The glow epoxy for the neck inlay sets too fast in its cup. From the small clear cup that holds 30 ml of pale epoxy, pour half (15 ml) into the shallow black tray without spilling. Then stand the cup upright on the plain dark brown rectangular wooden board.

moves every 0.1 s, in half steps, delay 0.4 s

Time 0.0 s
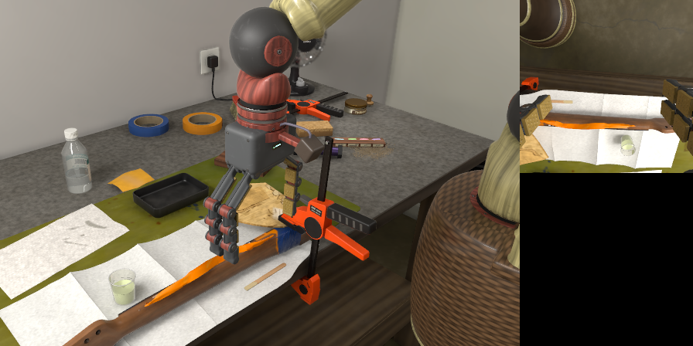C528 R502607404501600500435500424132e586489444

R504496500
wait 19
R493500503501502502460
R479504506503504503460
R459512510506508504460
R439518515509510507500
R422526520512514508500
R414530523515516511460
R413532526518518512460
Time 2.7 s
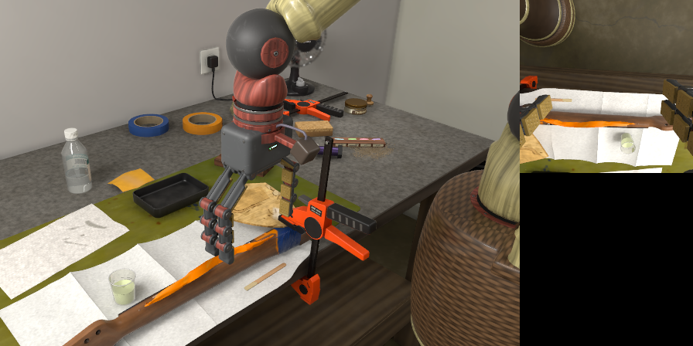C528 R499608404500600501433501425132e583491443

R414530527516520513460
R417532529516520513462
R421536529518520514500
R426538529521522515500
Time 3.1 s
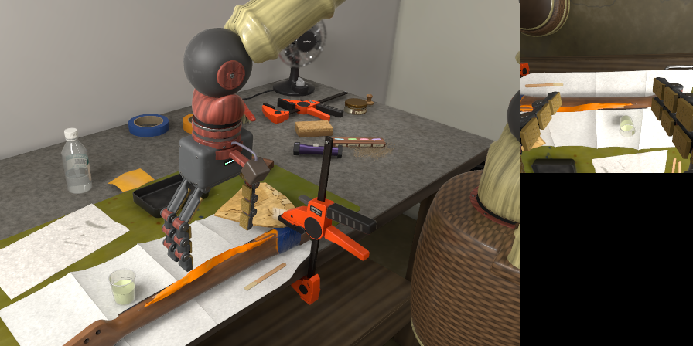C528 R481615409495599511426504433105e569500439

R430538530521522515500
R436538529521522515500
R445538530521522515500
R454538531521524515500
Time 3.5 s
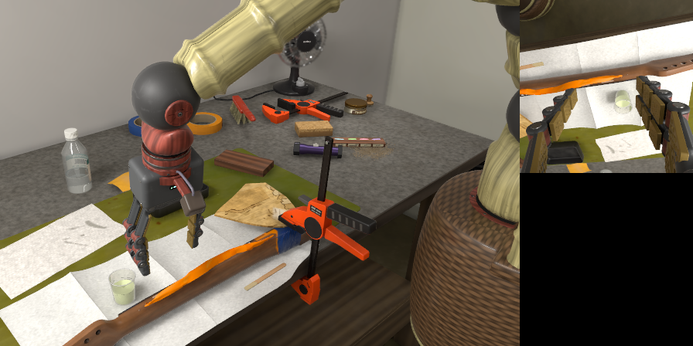C528 R463623415490596525416505446068e556512434

R464538529519522516500
R475532525516518513500
R487526520513514510500
R494518517
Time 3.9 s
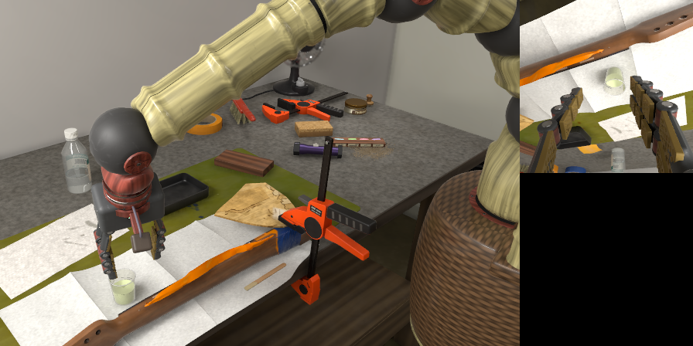C528 R449632421487590541407504463063e545527430

R501514513503502503500
R501504508
hold
hold
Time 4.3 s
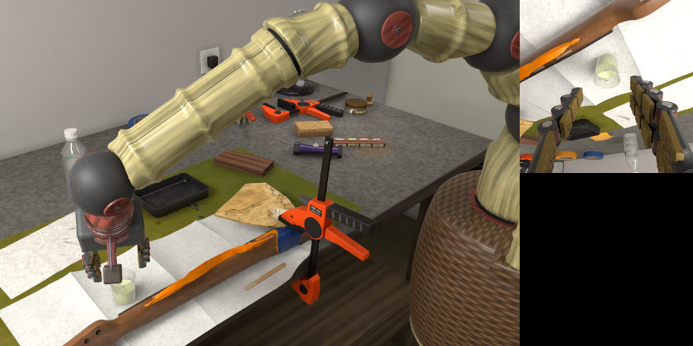C528 R443640426487584552403501475063e541536428

hold
hold
R504496500
R506494500
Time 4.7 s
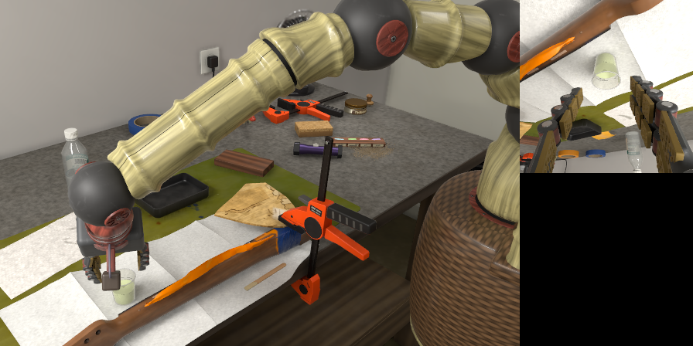C528 R443642428487584553403500476063e540537428

R509492501
hold
R504494500
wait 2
R502502506
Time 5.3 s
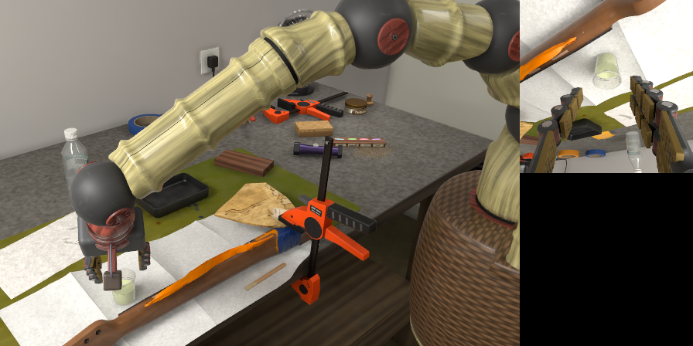C528 R443642428487584553403500476063e541536428

R499514513
R496530523
R495544530500498500500
R494546533
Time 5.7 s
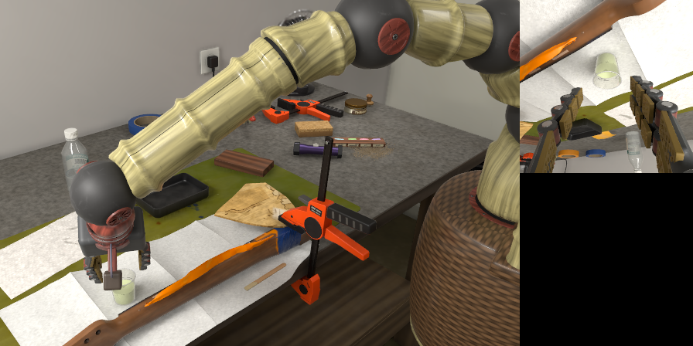C528 R443642428487584553403500476063e540536428

R495540530
R498530522
R501518514
R500504506
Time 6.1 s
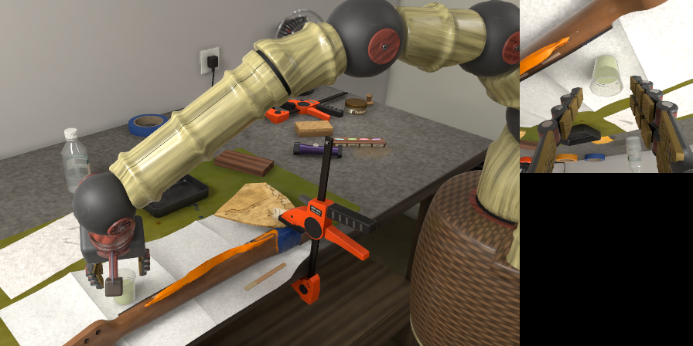C528 R441651434487584553403500475063e538541430

hold
R504498500
R504496500
R504496500500500500479
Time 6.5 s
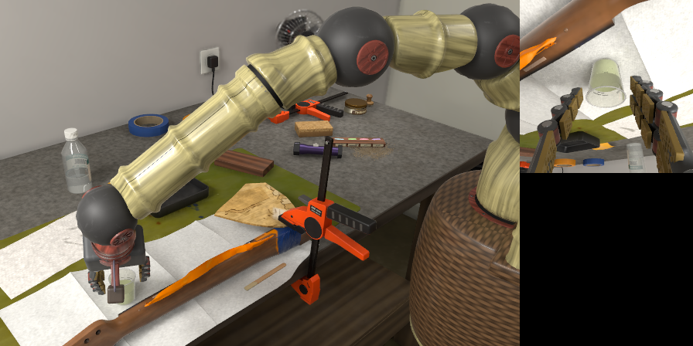C528 R440656437486584553403500475063e536544432

hold
hold
hold
hold
hold
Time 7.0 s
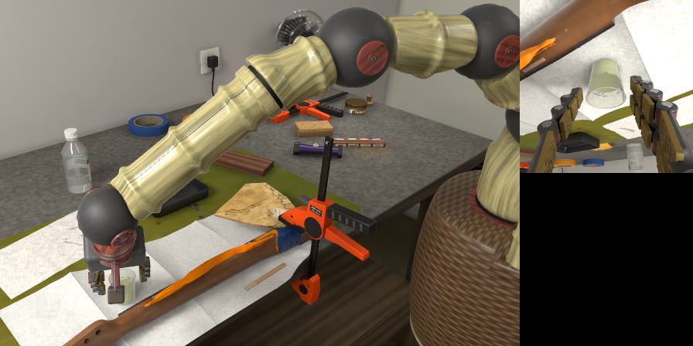C528 R440656437486584553403500475063e536544432

hold
hold
hold
hold
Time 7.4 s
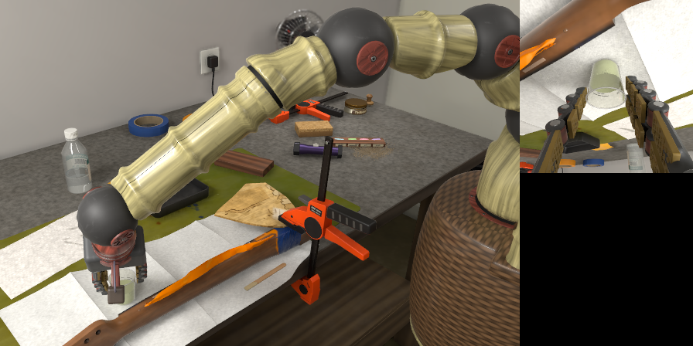C528 R440656437487584553403500475045e536544432

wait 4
R503484503
R503472507501502502500
R504454522501506502500
R510444541500510500500
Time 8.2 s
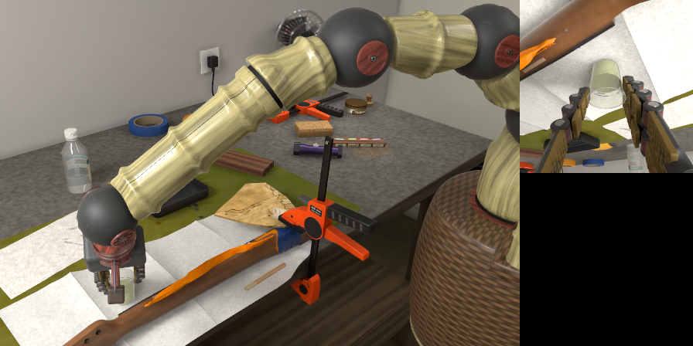C528 R440656437487584553403500475043e536544432

R511446567498516501500
R512456585500522500500
R515470597500524500500
R513478598497522499500
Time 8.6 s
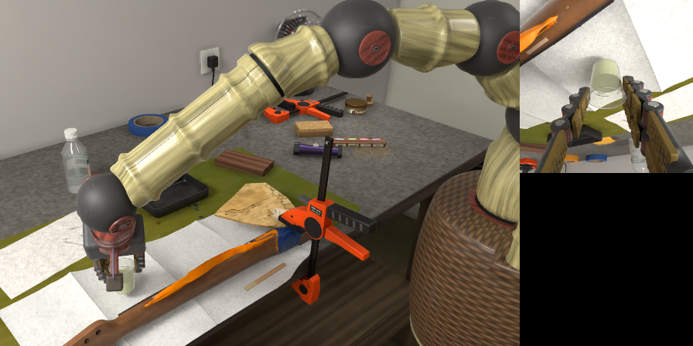C528 R441649442488584554402500479043e537539435

R515486597493522498500
R515488597487520501500
R515494597484518502500
R515496597479516502500
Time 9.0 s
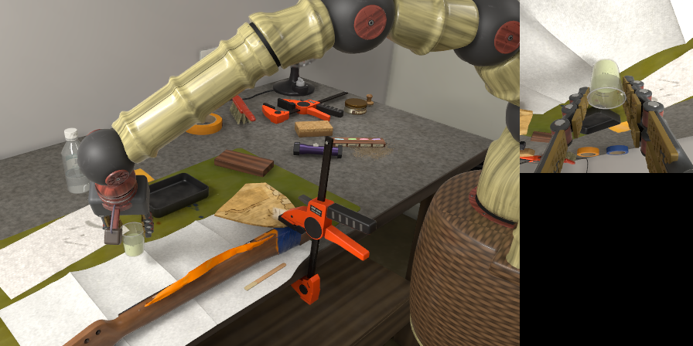C528 R443642461497585553400500495043e537534445

R513500594477514502500
R513500592475512503500
R514504589473510502500
R511504588472508505500
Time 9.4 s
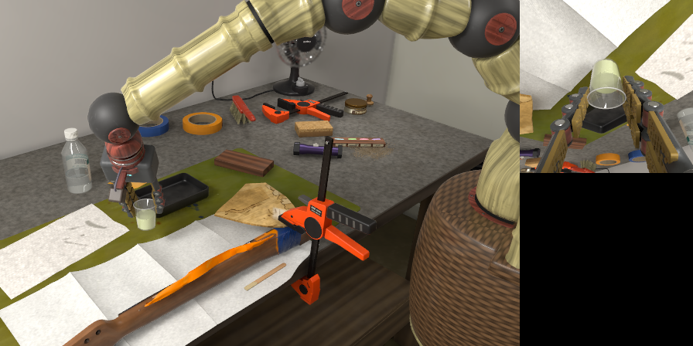C528 R445642482503590543400500509043e537530459

R513504587470506505500
R514504585468504506500
R513506581468502506500
R510508575471500507500
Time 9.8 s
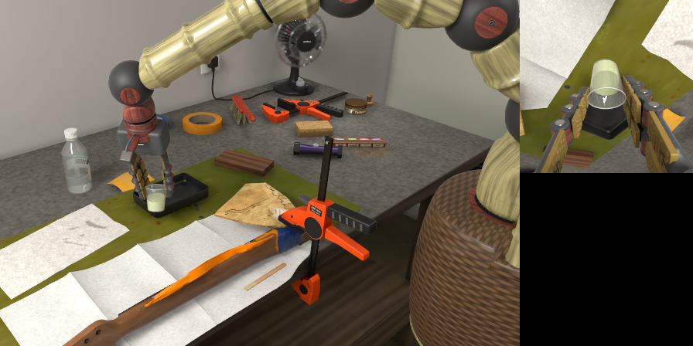C528 R447643502504597523401500517043e539528476

R509506561474500506500
R508502548480500504500
R508500531486500503500
R505500519493500503500
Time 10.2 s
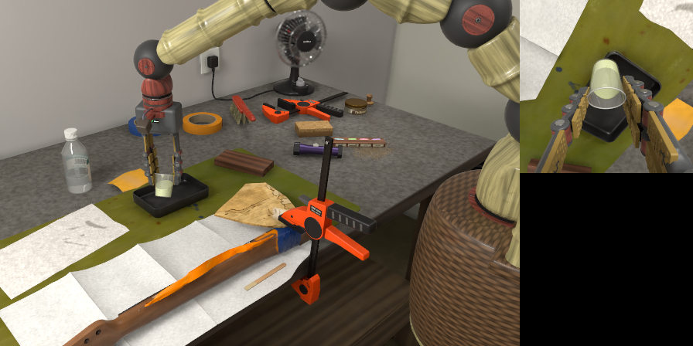C528 R448645519500600500402500518043e541530492

hold
hold
hold
hold
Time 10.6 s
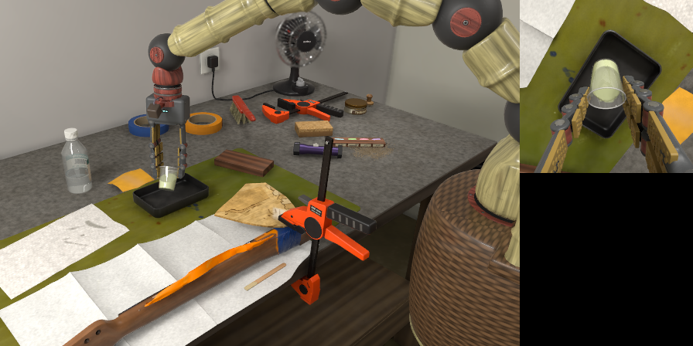C528 R449646527497599488402500518043e541533500

hold
hold
R503496501492500501500
R503498501484500502500
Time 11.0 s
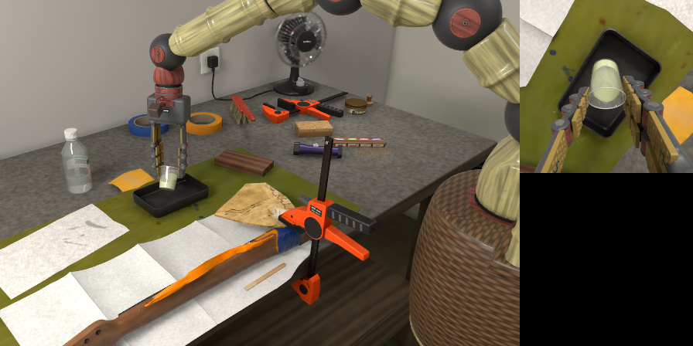C528 R449647527497599488402500518043e541533501

R501502504478500504500
R501504504472500505500
R502506506468500506500
R502506506466500507500
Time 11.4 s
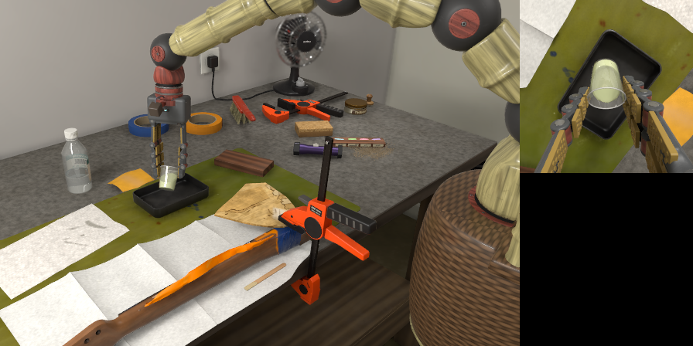C528 R449647527497598483402500518043e541535503

R502504506468500506500
R504504505471500507500
R506504504472500507500
R506504504474502506500
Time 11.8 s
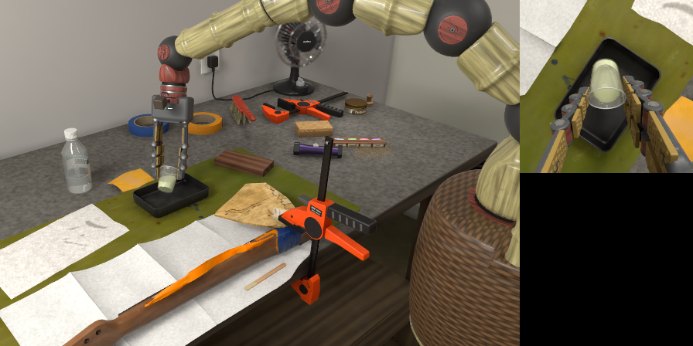C528 R448649529493592462402500518043e541543511

R505504502480502504500
R505502502484500504500
R504498500490500502500
R506498500494500500500
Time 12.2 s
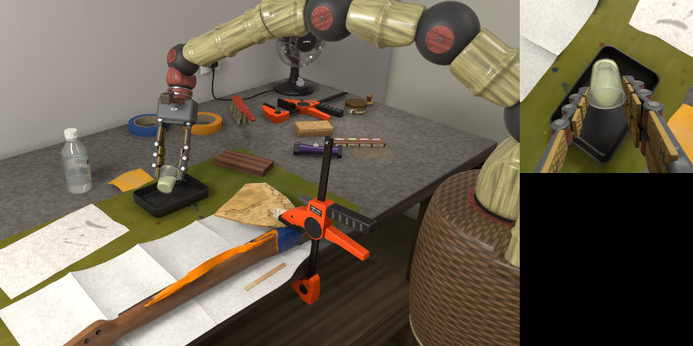C528 R448650530489582444402500518043e541552519

hold
R504498500
hold
hold
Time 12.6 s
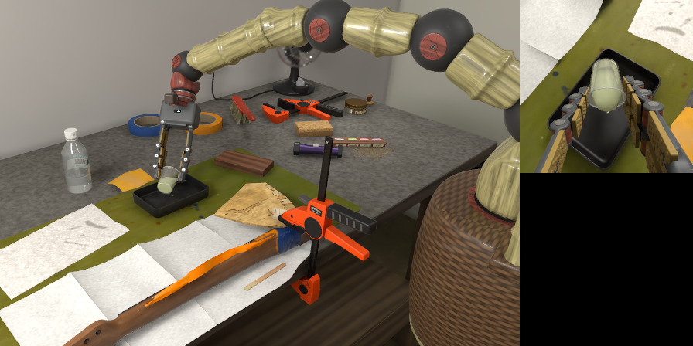C528 R449651530489577437402500518043e541557522

hold
R504494499498500501500
hold
R504496500
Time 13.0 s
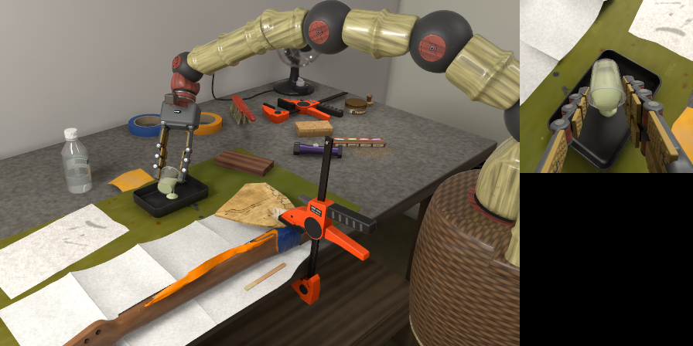C528 R449651530489577437402500518043e540558522

hold
hold
hold
hold
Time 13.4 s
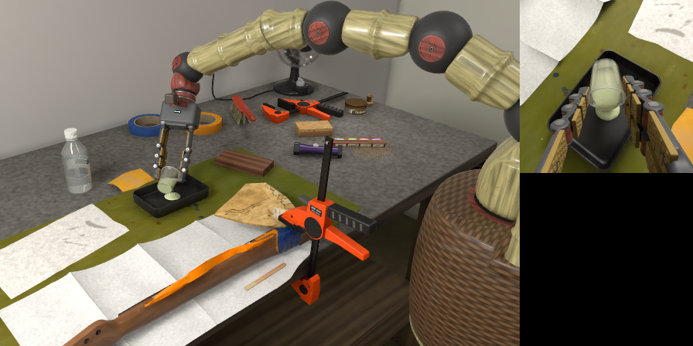C528 R449651530488576436402500518043e540558523

hold
hold
hold
hold
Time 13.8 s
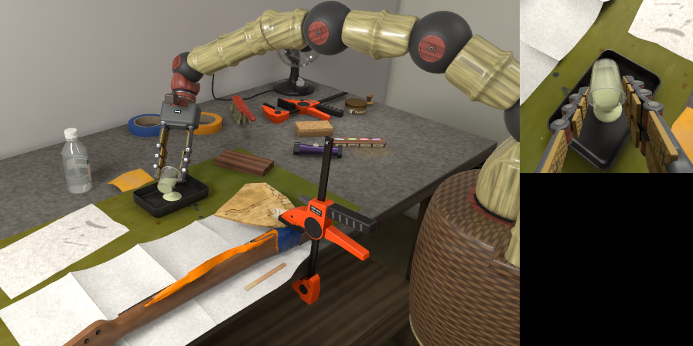C528 R449651530488576436402500518043e540558523

R504496499498500501500
hold
hold
hold
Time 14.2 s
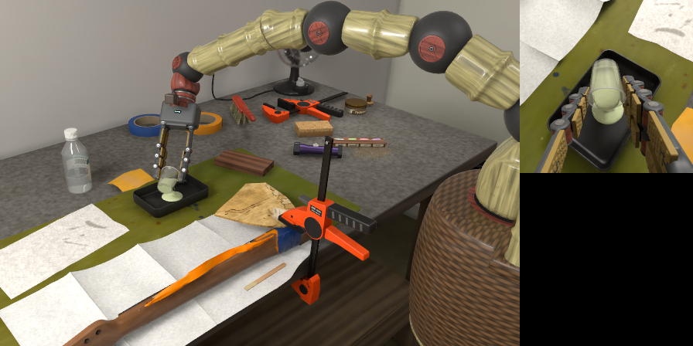C528 R449651530488576436402500518043e540558523

hold
hold
hold
hold
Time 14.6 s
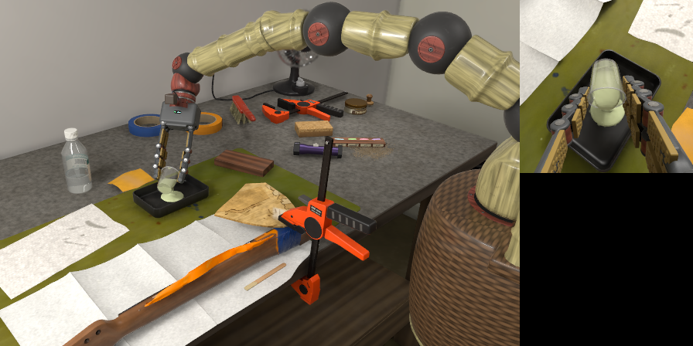C528 R448651530488576436402500518043e540559523

hold
hold
R506494500498500501500
hold
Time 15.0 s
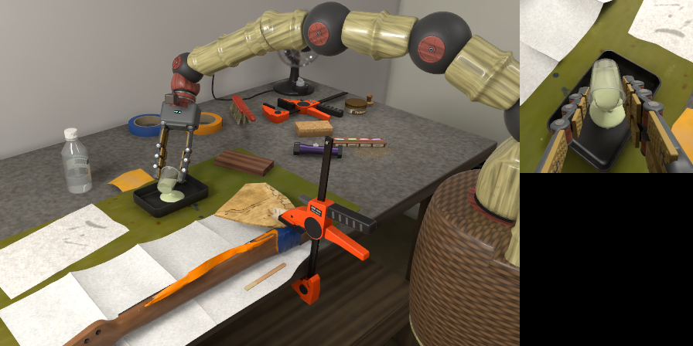C528 R448651530488576436402500518043e540559523

hold
R504496499
hold
hold
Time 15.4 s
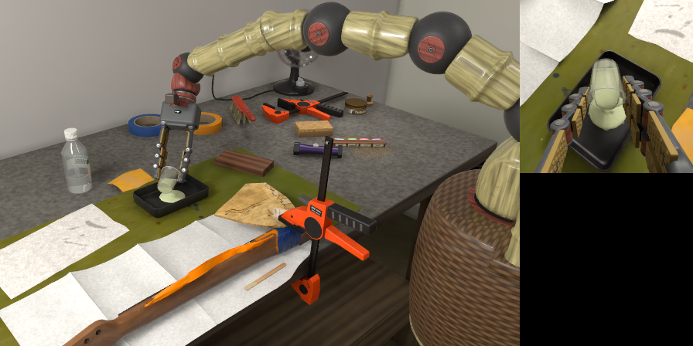C528 R449651530488575435402500518043e541559523

R503494497506500500500
R502492495514500499500
R502486493525500497500
R503484492530500495500
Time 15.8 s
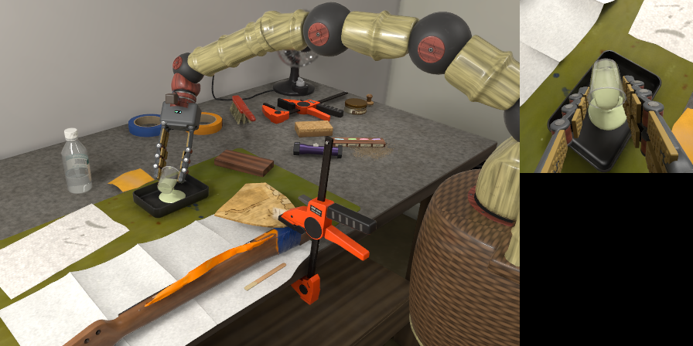C528 R449651530488575435402501518043e541559523

R503482492534500493500
R503486492534500493500
R502486493532500494500
R502486495532500494500
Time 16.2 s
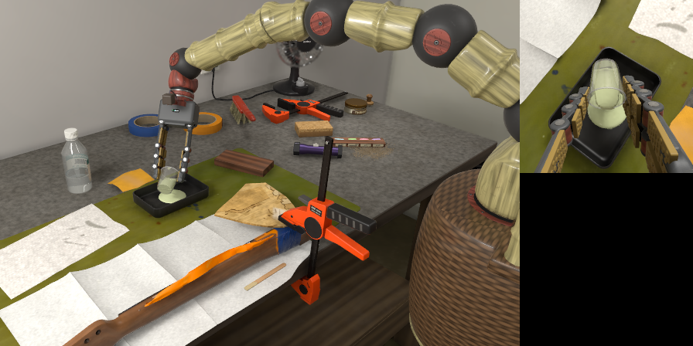C528 R448650529490585448402500518043e541549517

R502488495530500495500
R500488496528500495500
R503490497525500497500
R503492497518500497500
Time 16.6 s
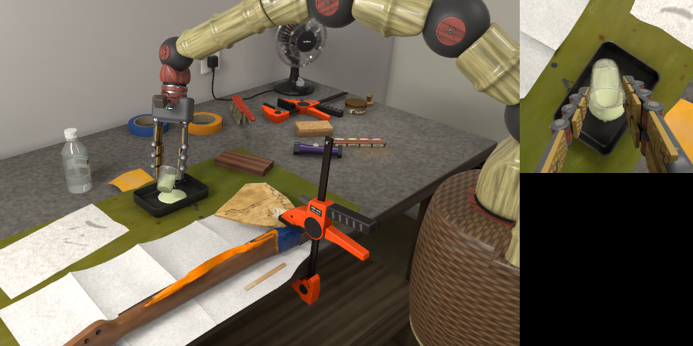C528 R448648528495595469402501519043e541539508

hold
hold
hold
hold
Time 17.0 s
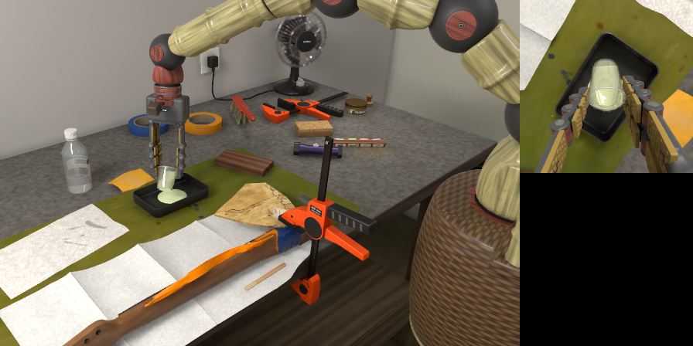C528 R448647527497599487402500519043e541534501

R504494499508498499500
R503494497518498497500
R503492492526500496500
R503492492532500494500
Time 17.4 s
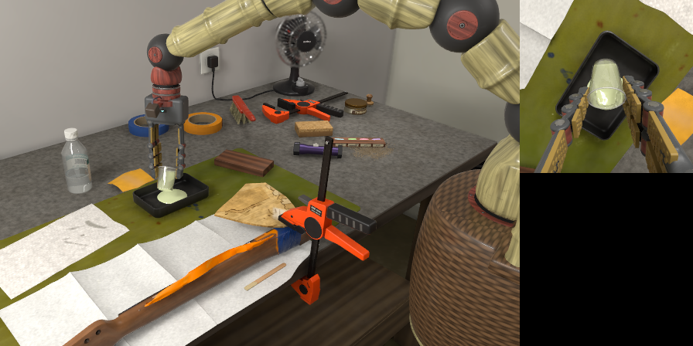C528 R448647527498599487402500519043e540534501

R502492495534500493500
R501496497534500493500
R502496499536500494500
R504496499536500494500
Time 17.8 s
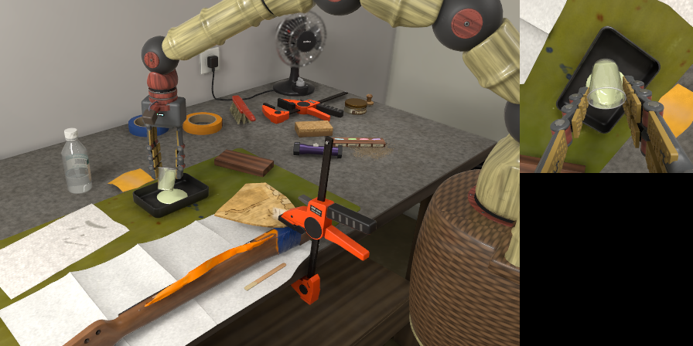C528 R448646526501600505402500518043e540532494

R508496503535500495500
R514494509532500494500
R526492522528500495500
R537490535523500498500
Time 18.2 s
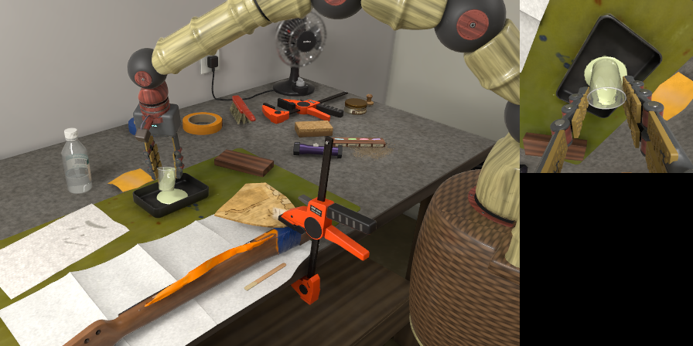C528 R448646525506595530402500518043e537533485

R550488549516500498500
R558484559512500497500
R564486563
R564488563
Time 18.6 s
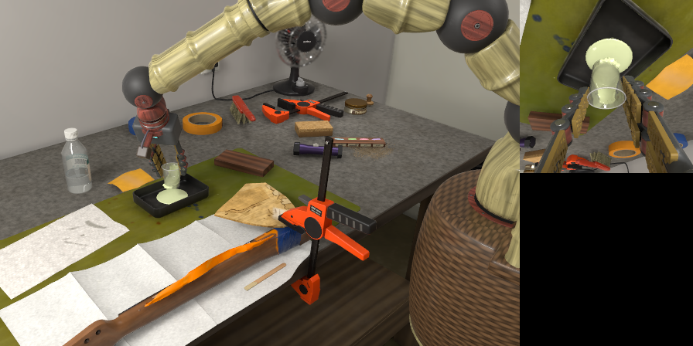C528 R452646530509587549402500518043e538533481

R564490563
R564492565
R562492566
R564494565
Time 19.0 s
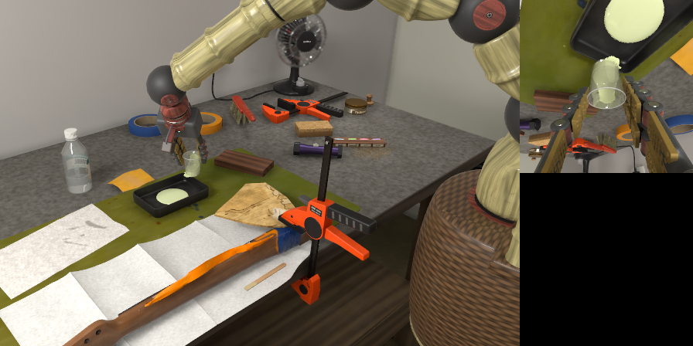C528 R465644543509584553402500518043e544526486

R564498565
R564502563
R559506558
R554510554
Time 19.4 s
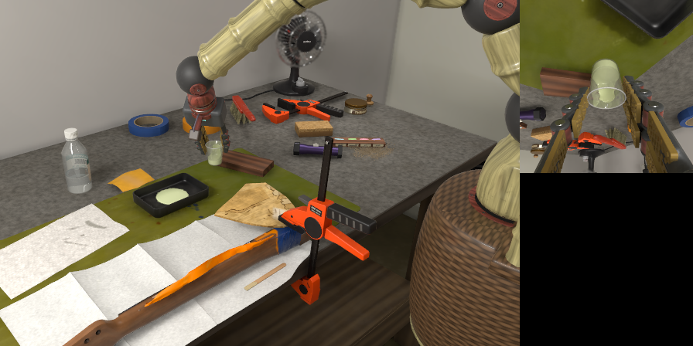C528 R478643557510584553402500518043e551521493

R543514543
R530516531
R519516516
R510512505
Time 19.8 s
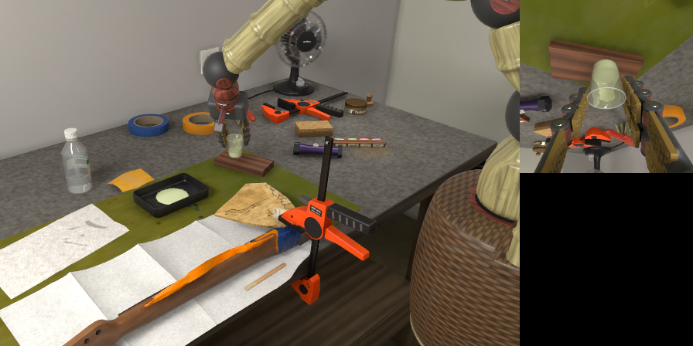C528 R490645570510584553402500518043e557519500

R504504500
R504498500
hold
hold
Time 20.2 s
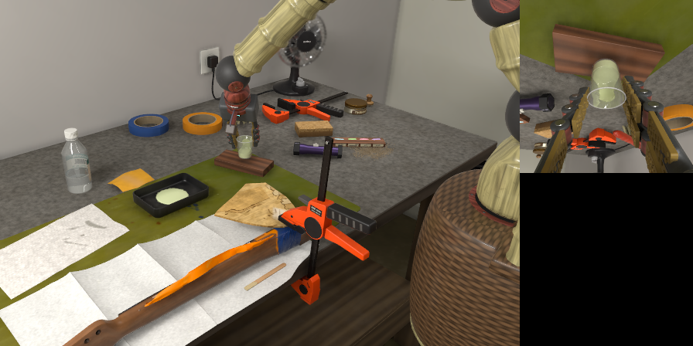C528 R494649575510584553402500518043e558520502

hold
hold
hold
R502498499
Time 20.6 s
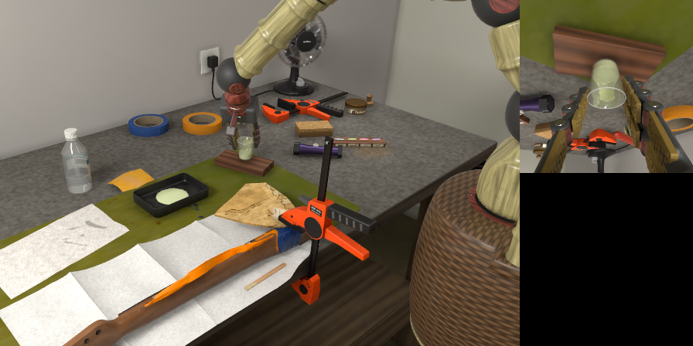C528 R494649575510584554402500518043e558520502

R503502501
R504506500
R504506500
R502506499
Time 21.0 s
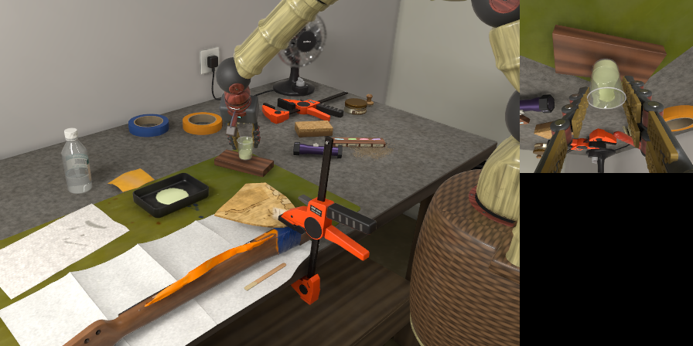C528 R494649575510584554402500518043e558521502

R502504499
R504506499
R504496500
hold
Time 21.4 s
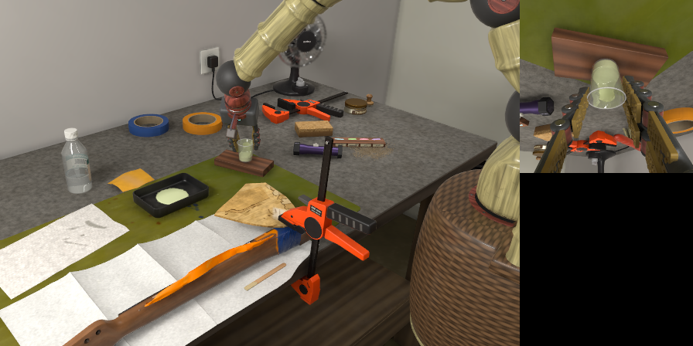C528 R494651575510584554402500518043e557522503

R503496501
hold
hold
hold
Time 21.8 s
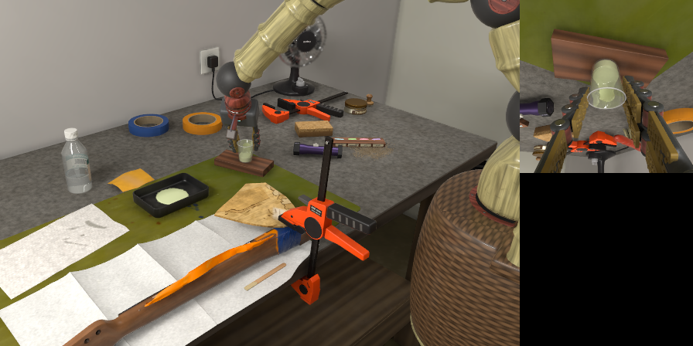C528 R494651575510584554402500518043e557522503

R504496499500500500525
hold
hold
R503496501
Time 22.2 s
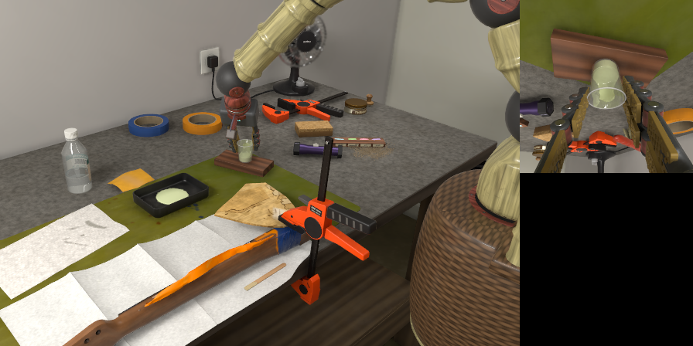C528 R494651575510584554402500518043e557522503

hold
hold
hold
hold
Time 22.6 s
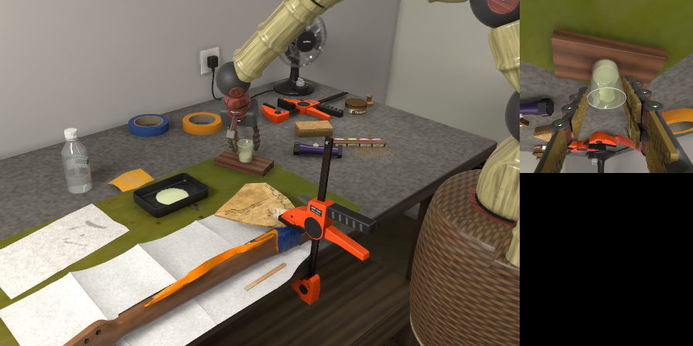C528 R494651575510584554402500518049e557522503

hold
R503490497
R503480490
R500460483
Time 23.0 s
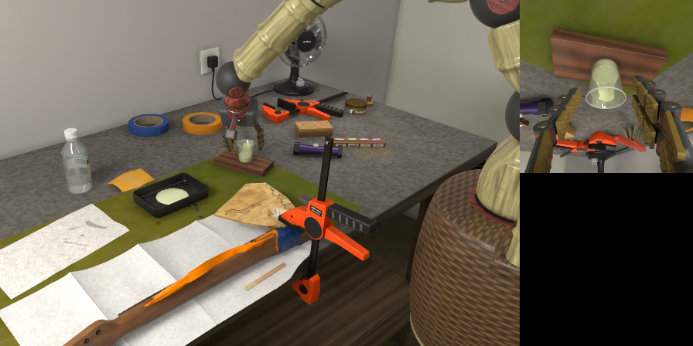C528 R494651575510584554402500518068e557522503

R499442477
R499430477
R500426478
R500430485
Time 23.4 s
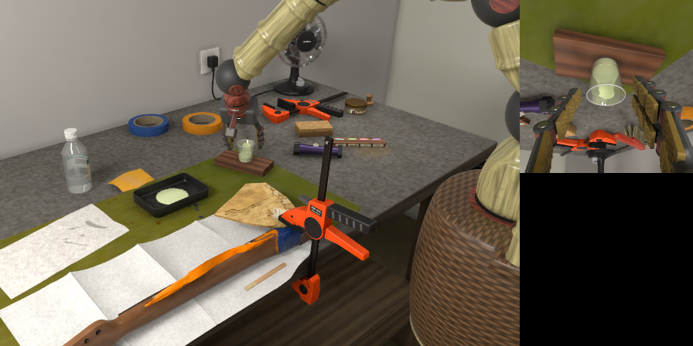C528 R494648573510584554402500518068e558519501

R501438491
R500454496
R503470497
R503484497
